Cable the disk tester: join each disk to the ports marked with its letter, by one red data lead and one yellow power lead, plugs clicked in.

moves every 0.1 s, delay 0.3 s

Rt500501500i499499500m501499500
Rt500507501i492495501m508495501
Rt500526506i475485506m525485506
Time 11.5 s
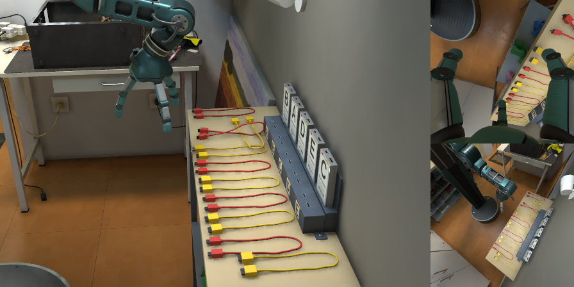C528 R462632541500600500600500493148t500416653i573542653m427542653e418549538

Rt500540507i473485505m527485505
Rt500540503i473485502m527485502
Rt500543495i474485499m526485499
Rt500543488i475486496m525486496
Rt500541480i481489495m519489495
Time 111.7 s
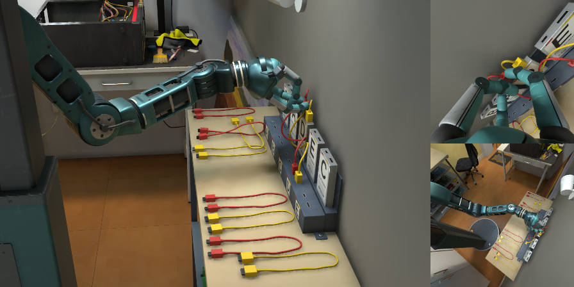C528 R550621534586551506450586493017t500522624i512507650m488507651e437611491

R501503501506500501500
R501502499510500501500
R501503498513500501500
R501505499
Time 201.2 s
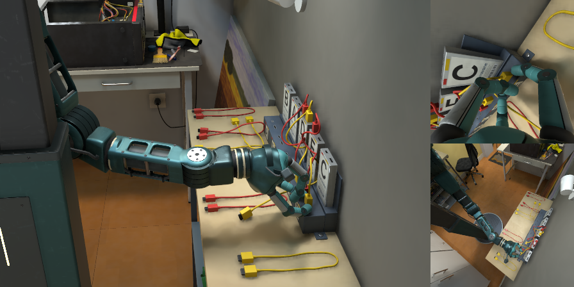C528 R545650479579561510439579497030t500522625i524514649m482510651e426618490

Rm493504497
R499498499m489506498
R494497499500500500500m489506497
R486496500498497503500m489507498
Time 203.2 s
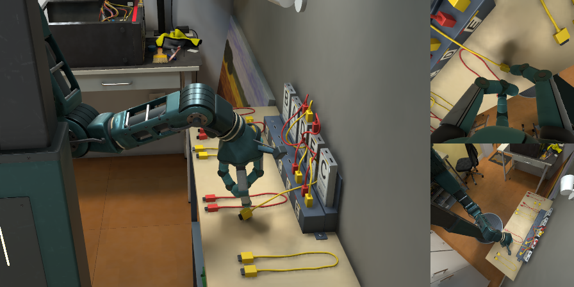C528 R515652484512599500410511457030t500522625i522513652m481511652e429617490

hold
R500500500500500500500
hold
hold
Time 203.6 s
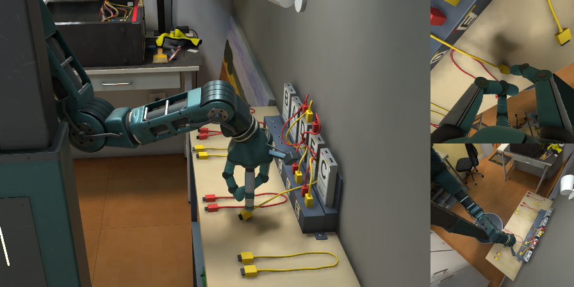C528 R516655484501600497410500456030t500522624i522513652m481511652e436614490

hold
hold
R499507500501502500500
R499513500501504500500
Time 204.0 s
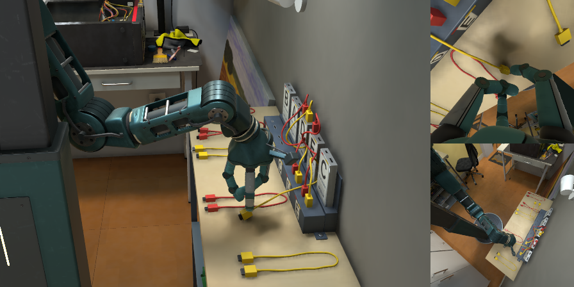C528 R516655484501600497410500456030t500522625i522513652m481511652e436614490

R500514500
R500511500
R500507500
R500504500
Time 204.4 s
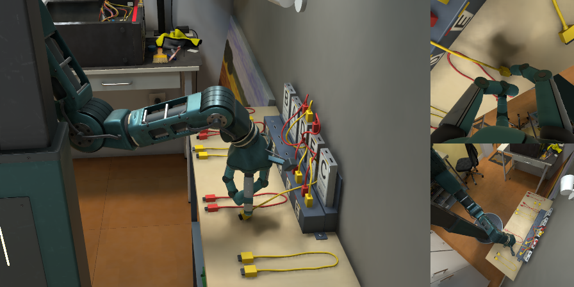C528 R515658484501600498409500459030t500522624i522513652m481511652e435614490

hold
hold
R500500500
hold
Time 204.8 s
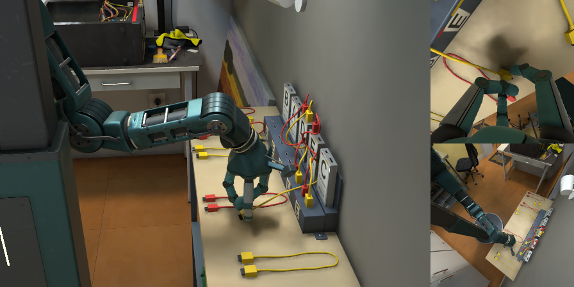C528 R516661484501600497409500459030t500522624i522513652m481511652e435614490

Ri491495501m509495501
Ri481489492m521488489
Ri479488489m522487487
Ri478488486m521488485
Ri479488485m521488484
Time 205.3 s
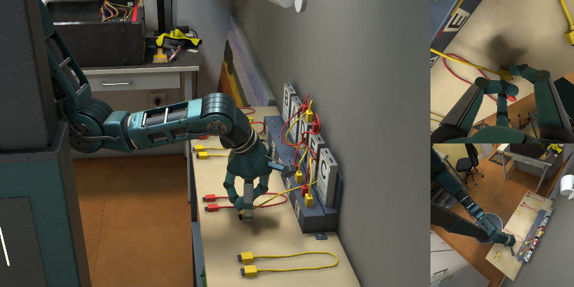C528 R516661484501600497409500459024t500522625i518510653m485509653e435614490

Ri479488485
hold
hold
hold
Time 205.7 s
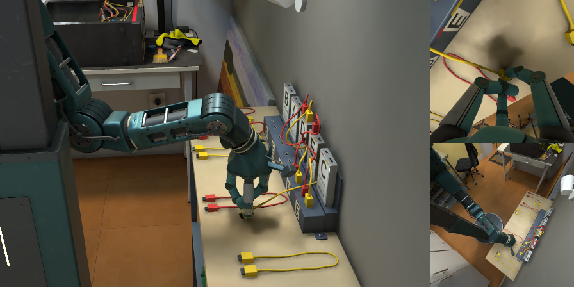C528 R516661484501600497409500459015t500522624i513508650m491505649e435614490

hold
R500494499500500499500
R499486499501501497500
R499474499502503492500
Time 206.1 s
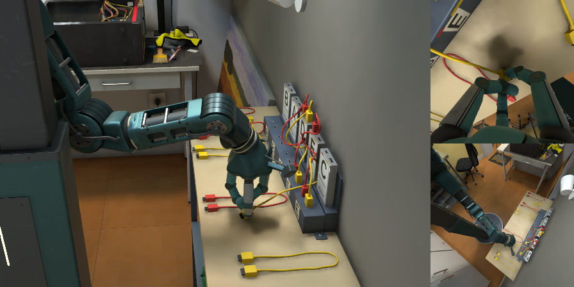C528 R516661484501600497409500459015t500522625i513508650m491505649e435614490

R498464498504504488500
R498456497505504486500
R499451496505504485500
R500450496504504484500
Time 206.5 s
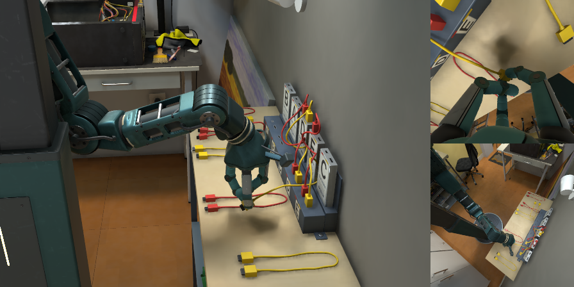C528 R516653484509600499408508462015t500522624i513508650m491505649e433615490

R500450495504505484500
R500451495505505485500
R500450495505504485500
R501451495505504485500
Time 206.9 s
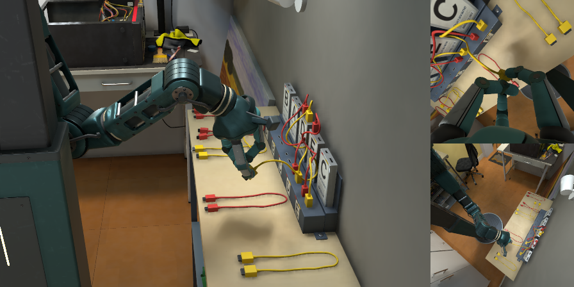C528 R516633483532595504410531468015t500522624i513508650m491505649e427617489

R501451495505505484500
R501452496505505484500
R501452496505504485500
R501454495504504485500
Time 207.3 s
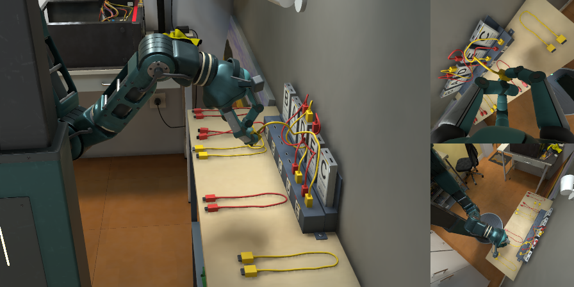C528 R517611481552585508418553477015t500522625i513508650m491505649e427617488

R501458495504505484500
R501465496505505484500
R501474497505504485500
R500488497504504487500
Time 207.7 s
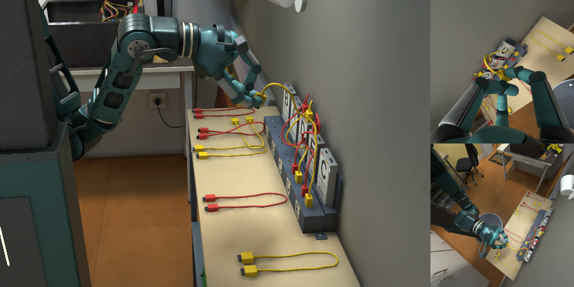C528 R517591479571570509431571486015t500522624i513508650m491505649e428616486

R499499498503503489500
R499503499502502494500
hold
hold
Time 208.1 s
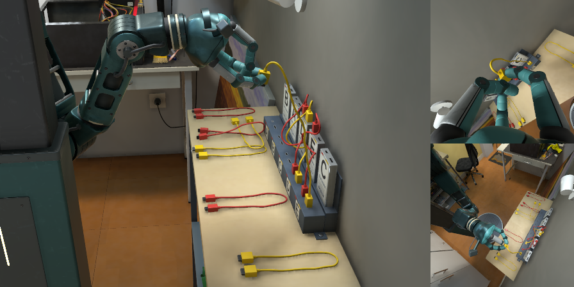C528 R518582477584554508446584495015t500522625i513508650m491505649e425618486

hold
hold
R499500501499499497500
R498504502498498494500
